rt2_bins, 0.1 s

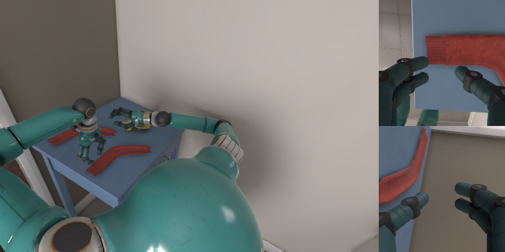R 600 -121 938, 73 65 -21, 5 26 96, 33, tips 0 -25 145, 12 24 146, -12 24 146. L 482 38 888, 0 -1 -100, 35 -94 1, 33, tips 0 26 146, 12 -25 147, -12 -25 147. Base. Camera -118 226 1530, 49 -63 -60, -70 -70 16

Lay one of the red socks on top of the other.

0 126 133 118 116 144 128 189 128 128 128 128 128 128 128 128 128 128 128 128 128 128 128 188 128 128 128 128 128 128 128 128 128 128 128 128
